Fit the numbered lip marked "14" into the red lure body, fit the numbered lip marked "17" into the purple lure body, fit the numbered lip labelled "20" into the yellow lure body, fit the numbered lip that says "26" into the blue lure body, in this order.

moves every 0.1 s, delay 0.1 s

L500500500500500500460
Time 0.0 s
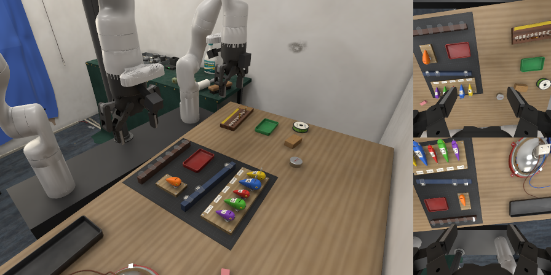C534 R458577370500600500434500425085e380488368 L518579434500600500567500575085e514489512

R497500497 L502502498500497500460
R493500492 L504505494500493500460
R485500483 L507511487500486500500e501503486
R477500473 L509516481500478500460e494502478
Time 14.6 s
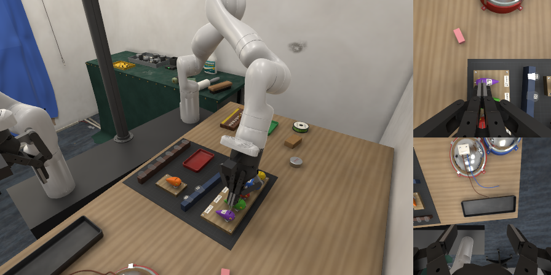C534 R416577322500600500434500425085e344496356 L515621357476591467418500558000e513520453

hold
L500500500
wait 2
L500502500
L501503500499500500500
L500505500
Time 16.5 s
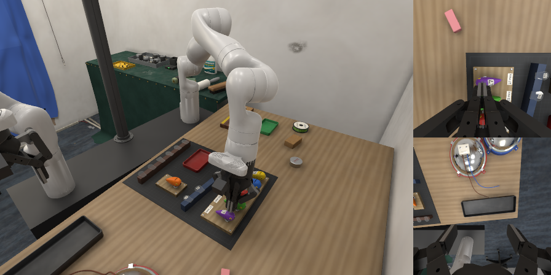C534 R415577323500600500434500425085e344496356 L514625355490598485418501558000e502530441

hold
L500507500
L500504500
L500502500
L500500500
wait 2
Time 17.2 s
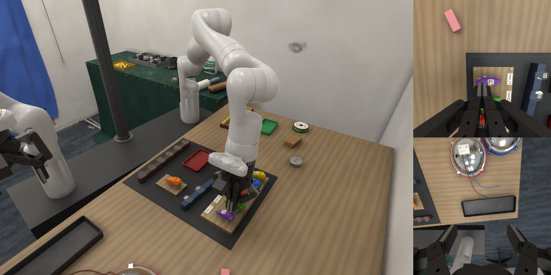C534 R416577322500600500434500425085e344496355 L514625355490598486418500558000e502530441

L500499500500500500511
hold
hold
hold
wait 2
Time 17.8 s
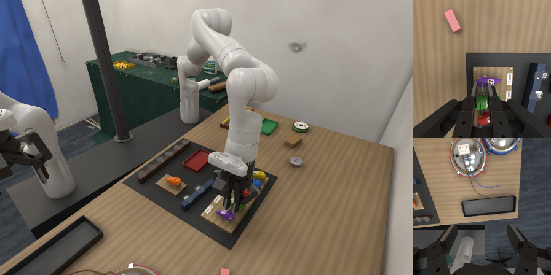C534 R416577322500600500434500425085e344496355 L514625355490598486418500558017e502530441

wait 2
L500495500
L499489501
L494483503498500497500
L487483507497499493500
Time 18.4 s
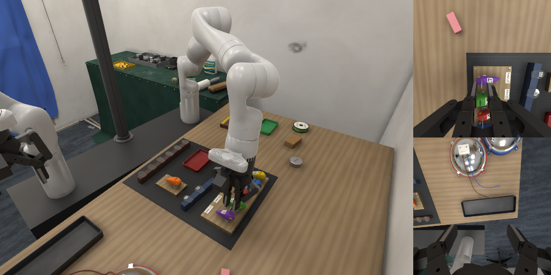C534 R416577322500600500434500425085e344496355 L514621356492598485418502557017e501527443

L479491510496499490500e462467517
L476500513496498487500e454468518
L475505515495498486500e453473519
L472505516494498485500
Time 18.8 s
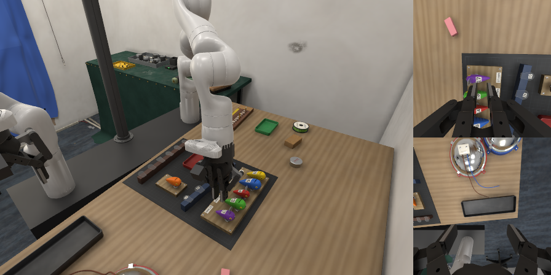C534 R416577322500600500434500425085e344496355 L504619361509597478419520555017e483514451

L471505517494498483500
L468505517494498483500
L470504517494498483500
L471505517494498484500
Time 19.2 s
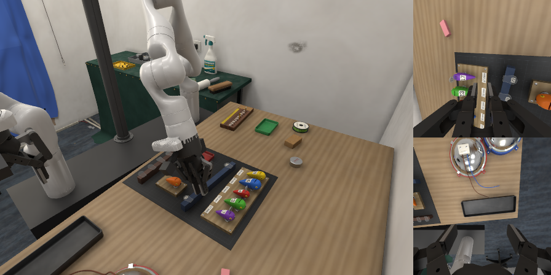C534 R416577322500600500434500425085e344496355 L491622369532590470424543549017e458508459

L471506516494498484500
L472507515494498483500
L475508514494498484500
L484511508496499489500
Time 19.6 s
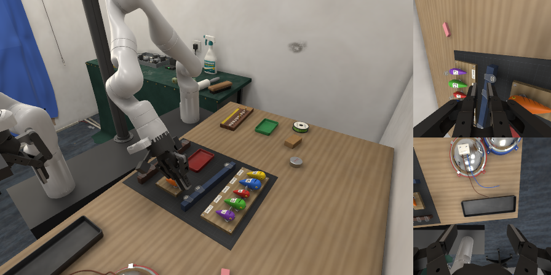C534 R416577322500600500434500425085e344496355 L479624375551578464435563542017e430514466

L494513503498499494500
L501511500
R500500500 L499507500
L501502499
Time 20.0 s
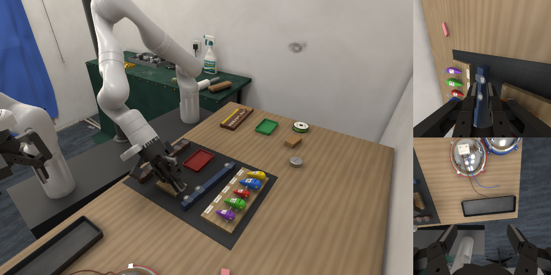C534 R416577322500600500434500425085e344496355 L478628376556574463438567541017e423519466

L501502500
hold
L501501500
hold
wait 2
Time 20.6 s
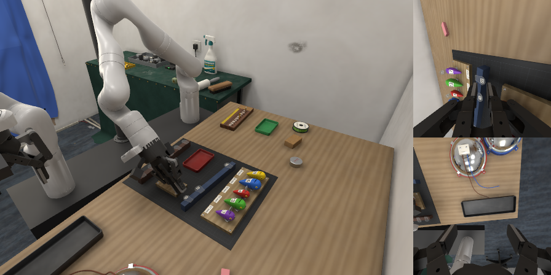C534 R416577322500600500434500425085e344496355 L478629376556574463438567541017e423520466

L502504498
L505507496
L506509496501500499500
L505507496
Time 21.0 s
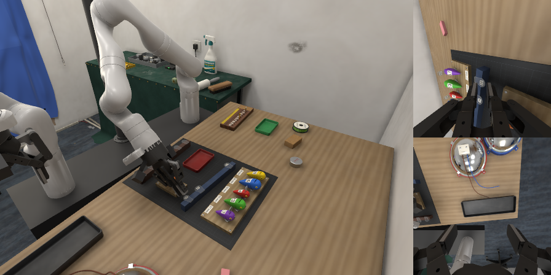C534 R416577322500600500434500425085e344496355 L480632375556574463438567541017e424522463

L504506497500501500500
L504504497
L502503498
hold
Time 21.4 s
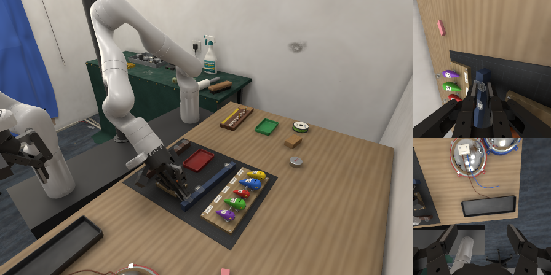C534 R416577322500600500434500425085e344496355 L481634373556574463439567542017e424523462

hold
L501500500500500500483
hold
hold
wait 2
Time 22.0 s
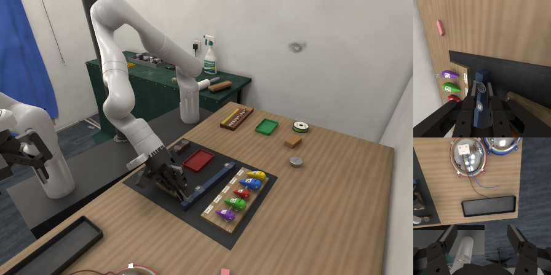C534 R416577322500600500434500425085e344496355 L481634373556574463439567542015e424523461

hold
hold
hold
hold
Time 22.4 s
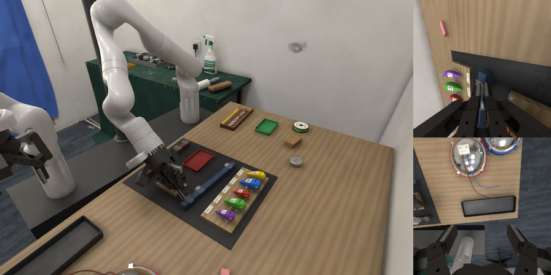C534 R416577322500600500434500425085e344496355 L482633373556573462439568541004e424523462

hold
L500502501
L501498500
L502496499
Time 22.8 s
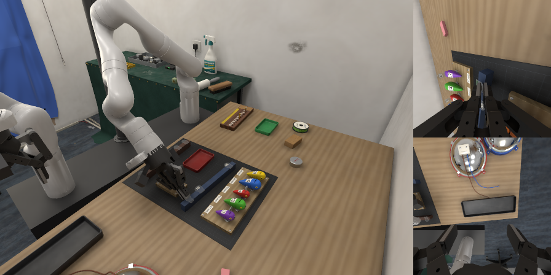C534 R416577322500600500434500425085e344496355 L482632373557573462439568541003e424522462

L503495499
L502492500
L501489499
L500490499
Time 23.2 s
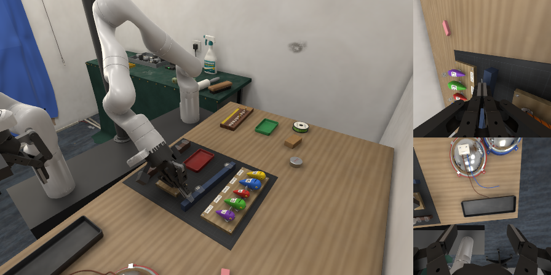C534 R416577322500600500434500425085e344496355 L483629372556574463439567542000e427520463

L501495500
L501497500
hold
hold
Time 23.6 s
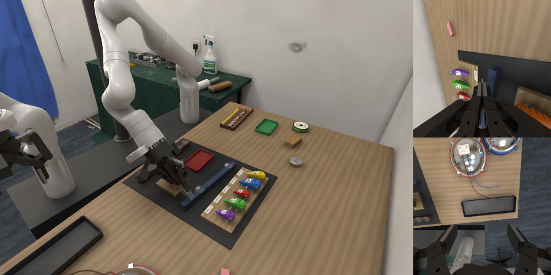C534 R416577322500600500434500425085e344496355 L483626372556574463439567542000e428519463

hold
hold
L504497502501500502500
L510492504502501505500
L521485507503501510500
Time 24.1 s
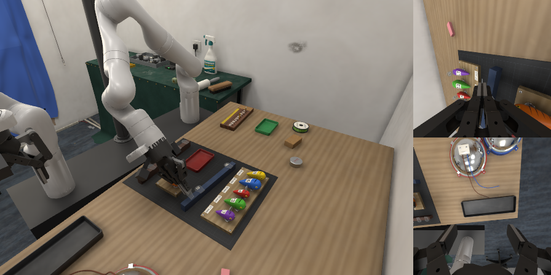C534 R416577322500600500434500425085e344496355 L484625373555575463438566542000e432515464

L528481510504502514500
L531480512504502516500
L530482512504502515500
L530485512504502514500
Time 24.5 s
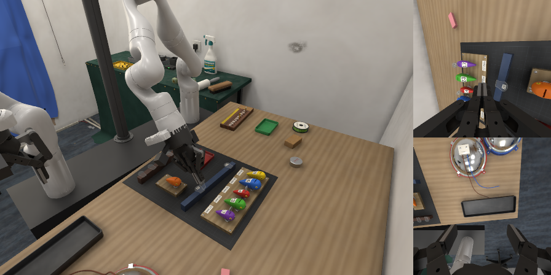C534 R416577322500600500434500425085e344496356 L496618377538586467428550547000e459502467

L533489512504502514500e556486510
L537494513504502514500
L538498514504502513500
L539498514503502513500
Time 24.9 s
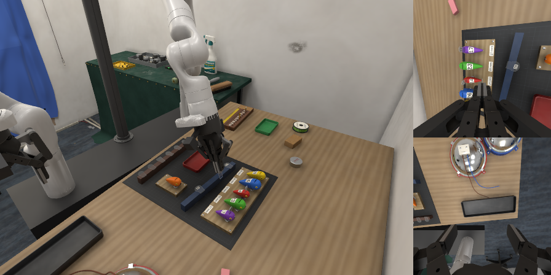C534 R416577322500600500434500425085e344496356 L511614382520594471421533552000e482497471

L540500515503502514500
L545501517504502515500
L546502517505502515500
L544502516504502515500
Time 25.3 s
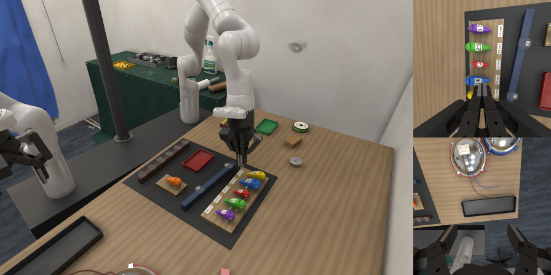C534 R416577322500600500434500425085e344496356 L529613389501597476418515556000e504500473

L535506513503502513500
L521513508502501507500
L508517503
L501513501
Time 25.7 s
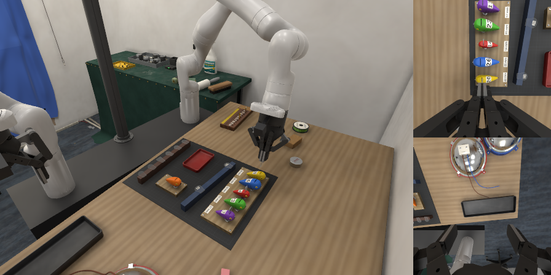C534 R416577322500600500434500425085e344496355 L542617394486597480418500558000e517507471

L501507501500500500500
L500504500
hold
hold
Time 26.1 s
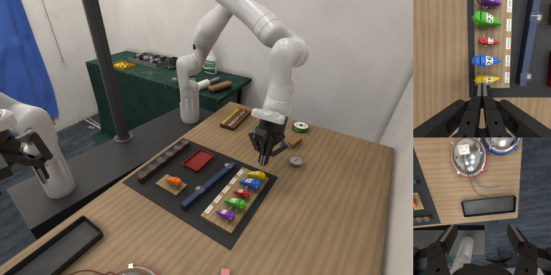C534 R416577322500600500434500425085e344496355 L542620394486597480419500558000e518507471

L500500500
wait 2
L500502500
L500504500
L500506500
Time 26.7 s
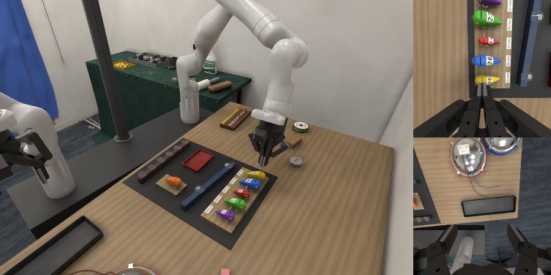C534 R416577322500600500434500425085e344496355 L542621394486597480418500558000e518508471

L500505500
L501503501501500500500
L501502501502500499500
L500503499507500495500
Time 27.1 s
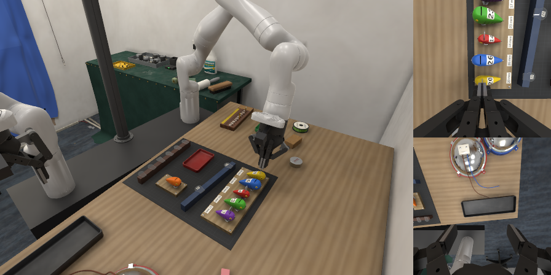C534 R416577322500600500434500425085e344496355 L542622394487597482418500558000e518508470

L498503497511500492500
L498504497512500491500
L498506497510500492500e479512474
L499508498506500495500
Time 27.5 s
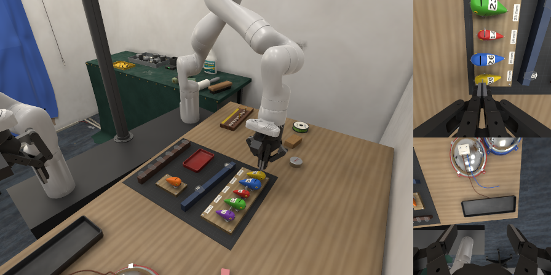C534 R416577322500600500434500425085e344496355 L541623393498600498418500558000e509513459

L500509499
L500509500
L500509500
L500509500
hold
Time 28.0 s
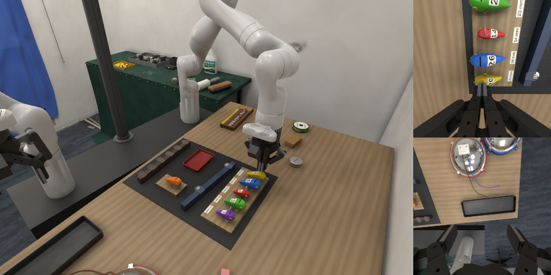C534 R416577322500600500434500425085e344496355 L541624393500600499419501558000e508513458

hold
L500506500
L500504500
L500502500
L500500500
L500499500
hold
hold
L500499500500500500510
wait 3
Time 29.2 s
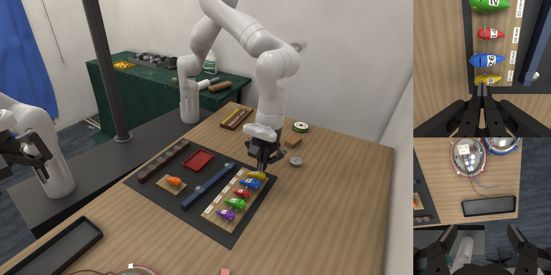C534 R416577322500600500434500425085e344496355 L541624393500600499419500558004e508513458

hold
hold
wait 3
Le507501502
hold
